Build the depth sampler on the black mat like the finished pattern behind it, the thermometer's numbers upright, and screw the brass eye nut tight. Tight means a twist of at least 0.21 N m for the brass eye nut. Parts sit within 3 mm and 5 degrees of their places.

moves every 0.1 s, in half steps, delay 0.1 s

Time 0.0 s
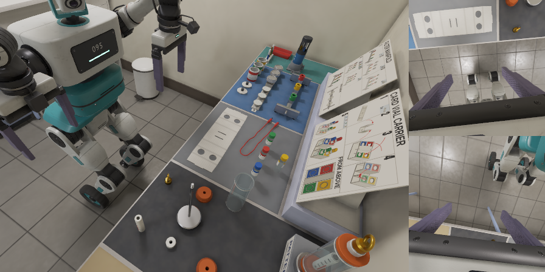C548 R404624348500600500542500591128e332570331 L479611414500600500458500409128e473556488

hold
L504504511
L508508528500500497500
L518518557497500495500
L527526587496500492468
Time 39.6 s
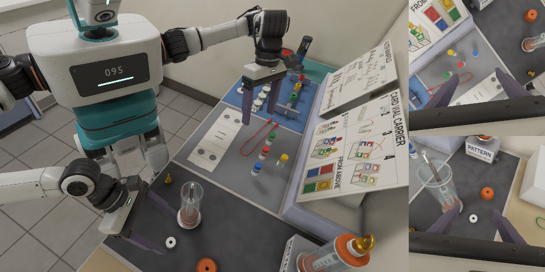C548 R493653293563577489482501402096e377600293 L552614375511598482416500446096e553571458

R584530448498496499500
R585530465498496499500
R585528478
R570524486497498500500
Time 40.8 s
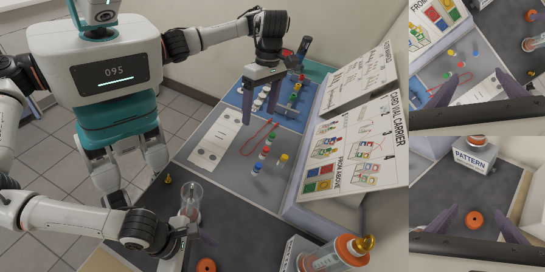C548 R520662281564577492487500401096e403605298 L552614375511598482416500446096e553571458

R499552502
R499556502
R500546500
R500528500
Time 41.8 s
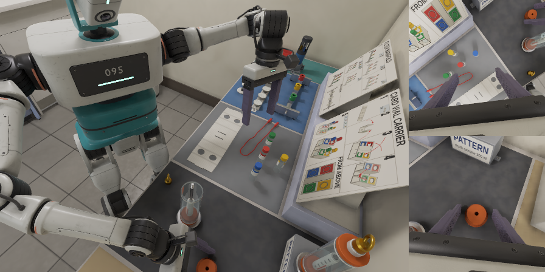C548 R520676281564577492487500401081e404612300 L552614375511598482416500446096e553571458

hold
hold
hold
R500496500501502498500 L497498497
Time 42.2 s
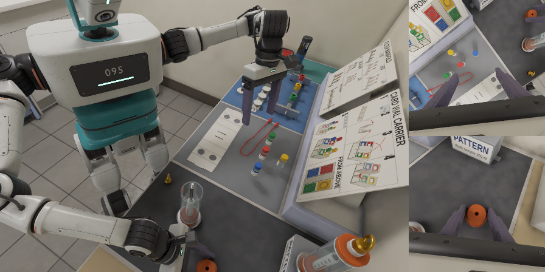C548 R520676281564577492487500401057e404612300 L552614375511598482416500446096e553571458

R500480500511508496494 L485494487495502506500
R500456503525516492500 L467488471488506514500
R499424507543530487500 L441478449479510524500
R494400513561542484500 L417466428471514533500
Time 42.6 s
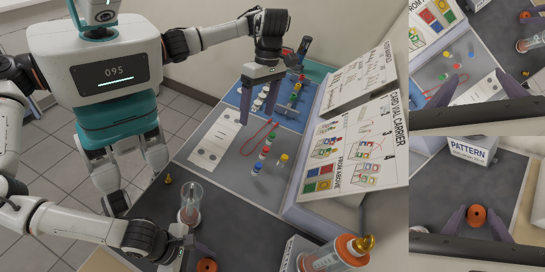C548 R520670282566575496478514403056e401610298 L547612371503597476415490448096e553571457

R476392524572546483500 L403458417467516538500e502492486
R462396538578546486500e429484481 L398456413465516541500e503494484
R452400546583544489500 L397454411464516542500e504500483
R449400551585540494500 L398452413462516541500
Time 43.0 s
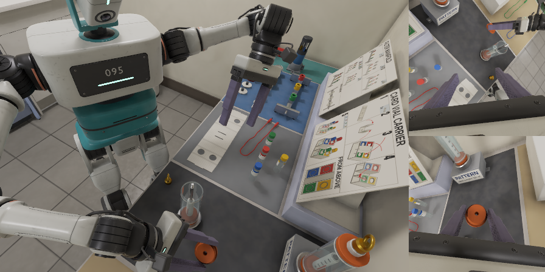C548 R514646288576564509454564439056e387607295 L525603353473585455418455465096e554570453

R446400551588536496500 L400450414462514541500
R446400551588534499500 L399450415461514543500
R445400548590532503500 L403450419462514541500e510514461
R447400549591528507500 L411452426465514538500e509514455
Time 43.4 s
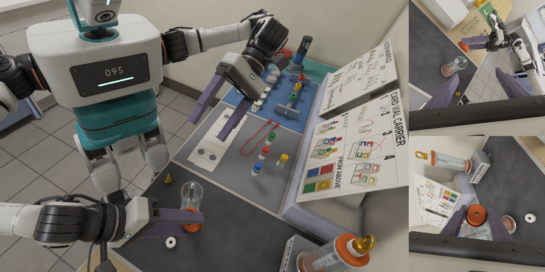C548 R503627298582552523447585496056e375605294 L506593336447562442431428487096e555572447

R444400550590522509500 L433464445471510528500
R445402548586518511500 L459478465482504518500
R447410544570514510500 L480488483489502509500
R450422539555508510500
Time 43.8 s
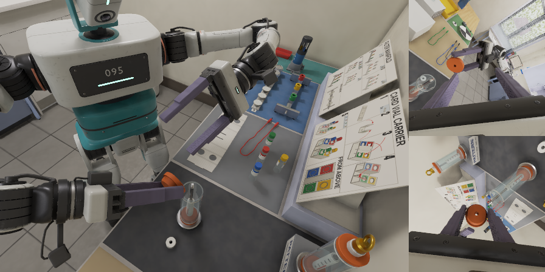C548 R491605308585537537448562558056e363602295 L491585324432536436448415507096e557574439

R461444530536504507500
R474464518520502504500
R488482508511500502500
hold
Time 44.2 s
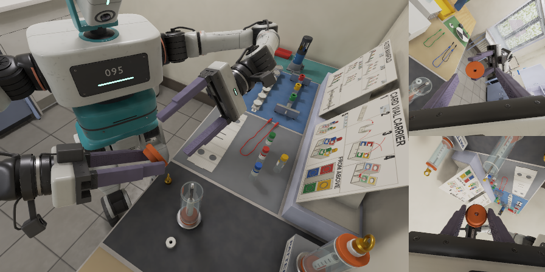C548 R483592315586530542449540576056e355598297 L490585324431534436449414509096e557575438

hold
hold
L490504494500500500486
L479508482
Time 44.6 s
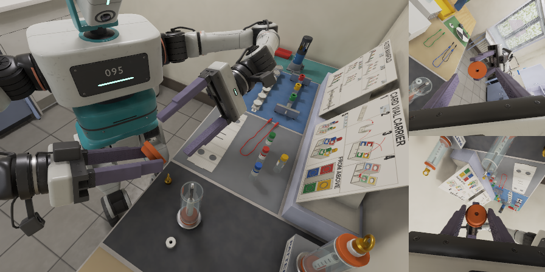C548 R482592315585529544448538577056e355598297 L490585324431534436449414509096e557575438

L467514471
L462516467
L470512474
L483508483
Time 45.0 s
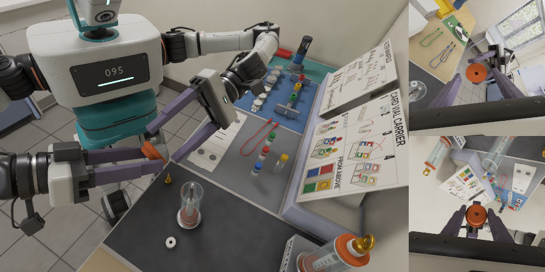C548 R482592315585529543448538577056e355598297 L484588318431534436449414509082e557574431

L494504492
hold
hold
L500500500500500500470
hold
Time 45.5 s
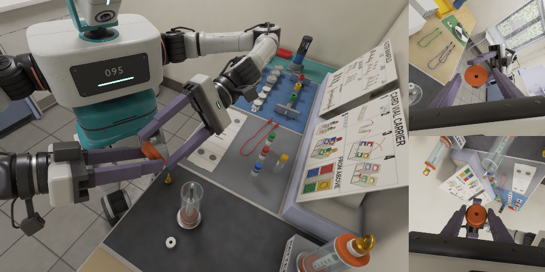C548 R482592315585529543448538577056e355598297 L481589316431534436449414509082e556573428

hold
hold
hold
hold
hold
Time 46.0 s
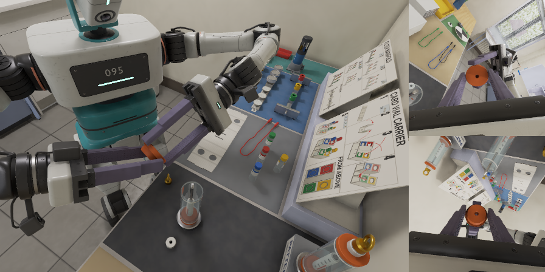C548 R482591315585529544448538577056e355598297 L481589316431534436449414508057e556573428

hold
R500502500500500500530 L499498502500500500493
L499498502500500500504
hold
hold
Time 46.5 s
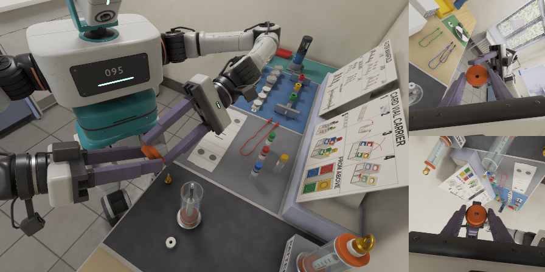C548 R482592315585528544448538577064e355598297 L481589316432535436449414508057e556573428

hold
hold
R500508497493498499500
R501524493480494496500
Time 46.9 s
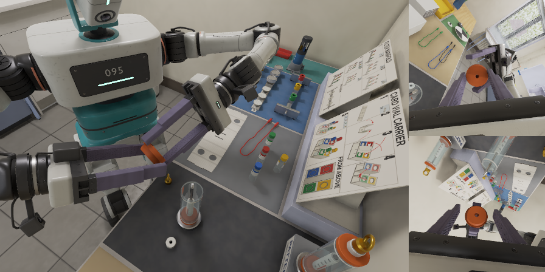C548 R482592315585529544448539576086e355598297 L481589316431534436449414508056e556573428

R500548484458486490500 L504504498504500498500
R500576476435474486500 L508510497511500491500e492472491
R499598470419466483500 L515518495520502477500e483446480
R499606467413460481500 L526530494534502463500
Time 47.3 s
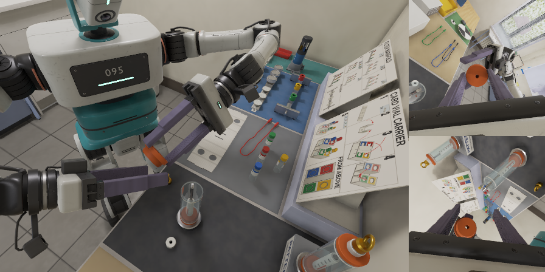C548 R482605311582539543443567547086e357601297 L483590316433542438445417504056e556571427

R500604469412454483480 L536536494543500453500
R505598473414448484500 L544538495547498448500
R511590481418444485500 L548540496548498447500
R517582486421442485500 L549538498550500445500e418432408
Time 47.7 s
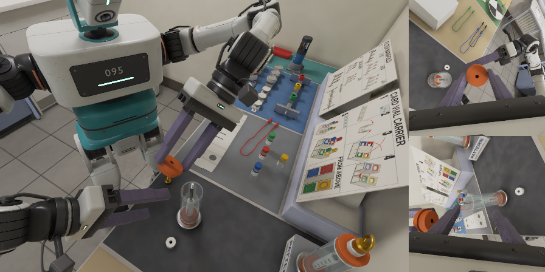C548 R483627305572556540449583475074e363608296 L491598314454579458420444481056e547555416

R519576490422438486500 L548534499548500447500e408444405
R519576490424434487500 L545528499546500450500
R519574490427430487500e551500496 L537522500538500459500
R521574491431426488500 L524516500525500471500
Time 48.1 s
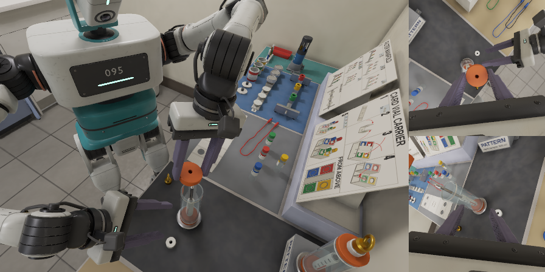C548 R487645302560572535485553417066e373611296 L501605314489599491406487469056e528543396

R519570490437424491500 L514510502514500483500
R518570492443424493500
R514558493454436495500
R510538495469456497500
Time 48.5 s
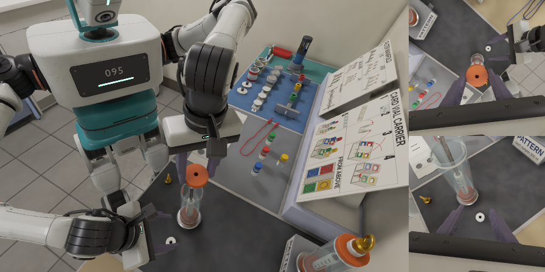C548 R491660301546584530540511409066e386611296 L504606314500600500405500468056e520544388

R505520497481476497500
R501508498493490499500
hold
hold
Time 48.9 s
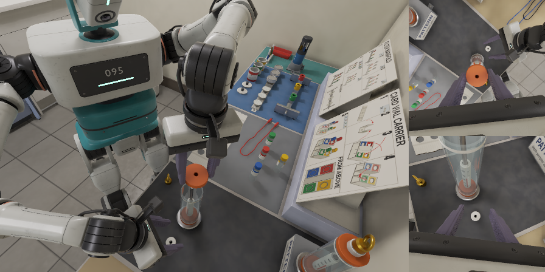C548 R492664300542587527554500416066e390612296 L504606314500600500405500468056e520544388

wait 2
L499506502
L499516504
L498528511
L495538515
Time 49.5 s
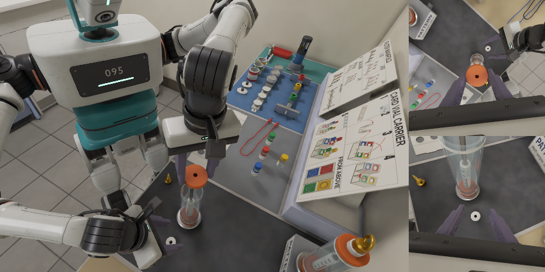C548 R492664300542586527554500416066e390612296 L504608315500600500405500468056e521544388

L495538512
L498532509500500500500
L499524504
L499518502e500498500
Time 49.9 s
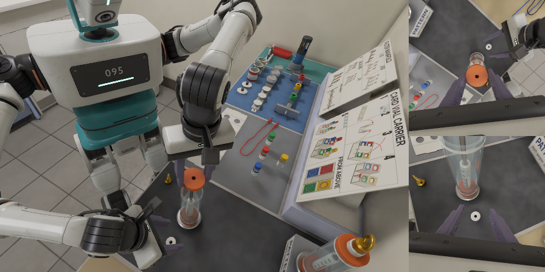C548 R492664300542586527554500416066e390612296 L503616317500600500405500468056e524545390

L500518500
L500520500
L500524500
L500524500
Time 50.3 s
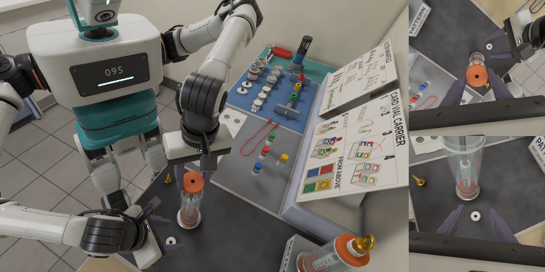C548 R492664300542586527554500416066e390611296 L503620318500600500405500468056e524546389

L500524500
L500524500
L500524500
L500522500
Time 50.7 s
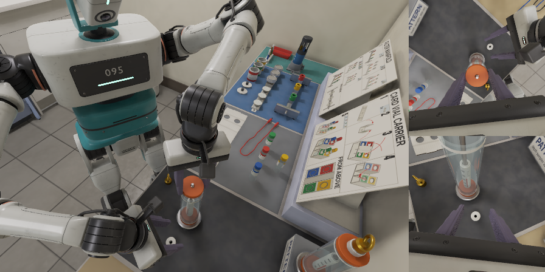C548 R492664300542586527554500416066e390611296 L503626318500600500405500468057e526548388

L500516500
L501510498
hold
hold
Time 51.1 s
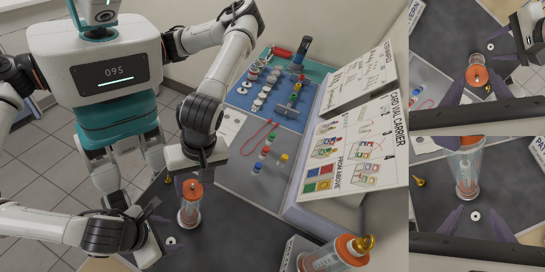C548 R492664300542586527554500416066e390611296 L503630318500600500405500468058e526549388

hold
L500500500500500500527
hold
hold
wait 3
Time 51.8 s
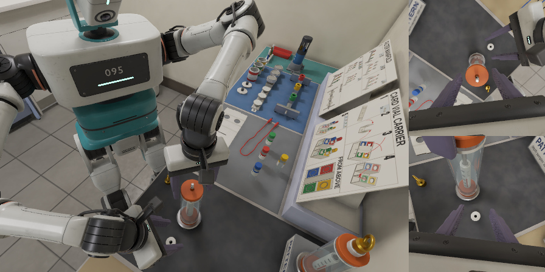C548 R492664300542586527554500416066e390611296 L503630318500600500405500468085e526549388

L500500500
hold
R500508500500500500485 L497504510
R500522500 L487508528
R502538501 L474516554e510478532
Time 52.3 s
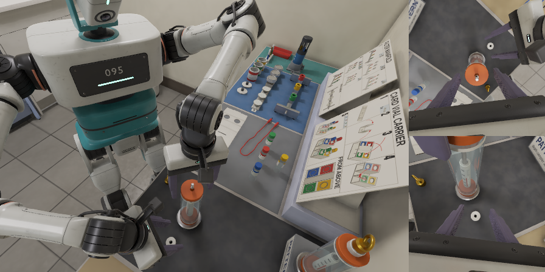C548 R492666300542586527554500416066e390612296 L502630319500600500405500468085e527549388

R502550501 L459526581500504500500e513472543
R500548500 L448534598500510500464e515476544
R498534499 L438536600500518500500e510482535
R500518500 L431538596502526501500e501486520
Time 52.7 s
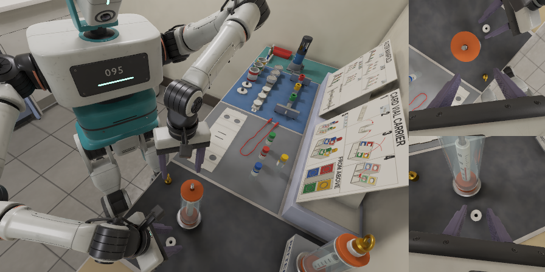C548 R492675300542586528554501416051e391616298 L493636337500600499404500473085e530544397

R501506498 L428538593502528501500
R500502500 L432540592502526501500
L440544585502520501500e481490492
L453540567502514501500
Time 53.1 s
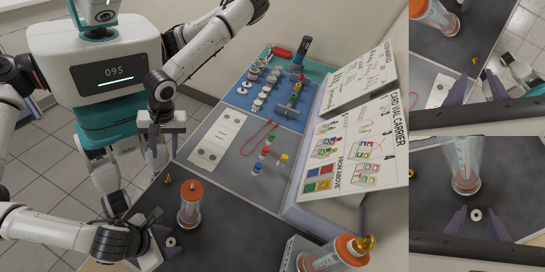C548 R492677300542586527554500416051e391617298 L478645358500600499400500493050e529541400

R498500499 L470530548502510501500
L482518527
L492508512
hold
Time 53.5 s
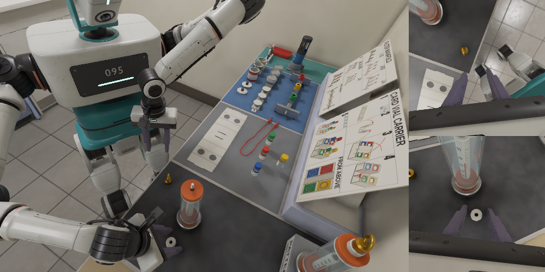C548 R492677300542586527554500416051e390617298 L472651367500600499400500499049e525539397

hold
hold
R500500500500500500472
hold
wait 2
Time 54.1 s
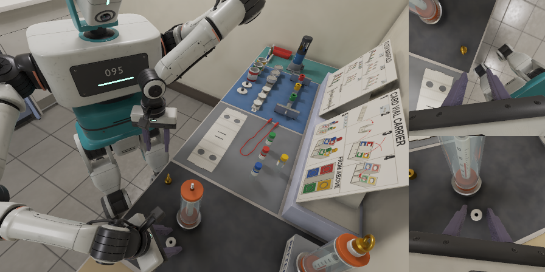C548 R492677300542586527554500416051e390617298 L472651367500600500400500498049e525540397

hold
hold
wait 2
R500490500500500500490
R500474500
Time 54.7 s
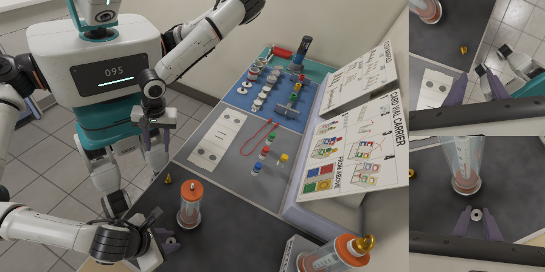C548 R492677300542586527554500416029e390617298 L472651367500600500400500498049e525540397

R500444500
R500410500
R500388500
R502380501
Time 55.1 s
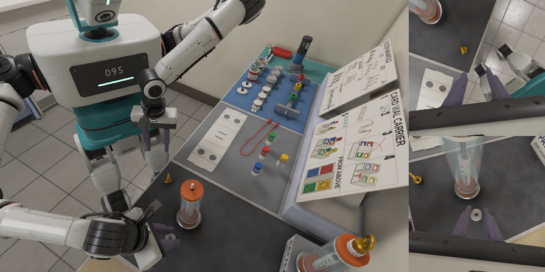C548 R492665300542586527554500416029e390612296 L472651367500600500400500498049e525540397

R502378501
R502378504
R505388512
R511402528500500500500
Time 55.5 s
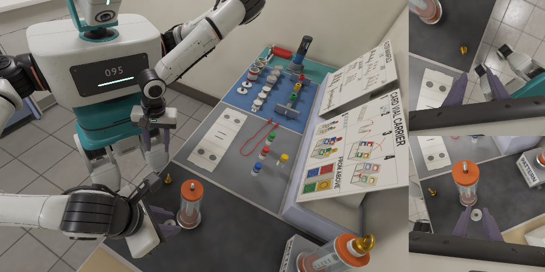C548 R492638300542586527554500416029e392599294 L472651367500600500400500498049e525540397

R518420544
R524436561
R523454556
R517470541
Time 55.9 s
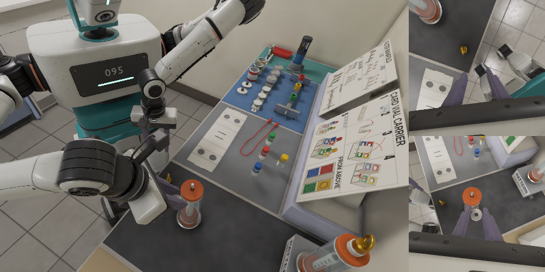C548 R497618311542587527554500416029e400589295 L472651367500600500400500498049e525540397

R510484522
R503494508
hold
hold
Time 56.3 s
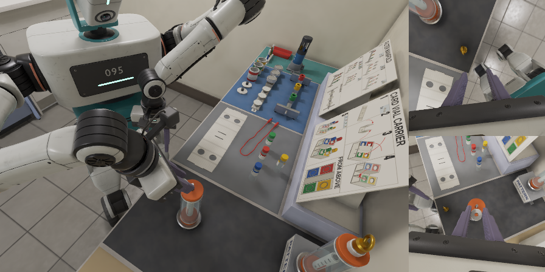C548 R498615315542586527554500416029e401587296 L472651367500600500400500498049e525540397

hold
R510502506
R519506511
R527510518
R531512519
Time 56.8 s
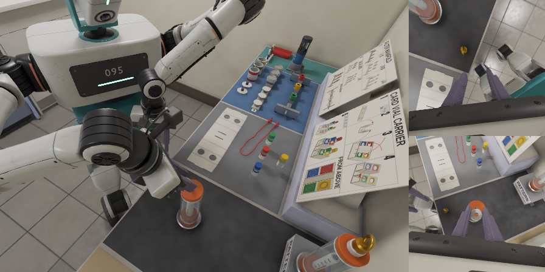C548 R500616317542586527554500416029e403587296 L472651367500600500400500498049e525540397

R521516513
R507518504
R500520500
R500522500
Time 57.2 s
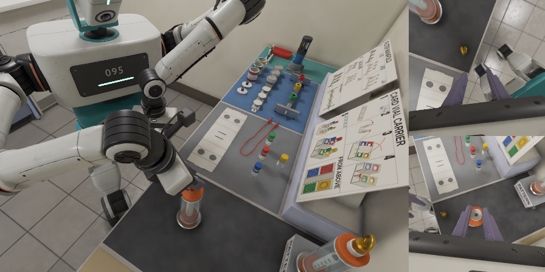C548 R505619319542587527554500416029e407588298 L472651367500600500400500498049e525540397

R500522500
R500522500
R500520500
R500512500
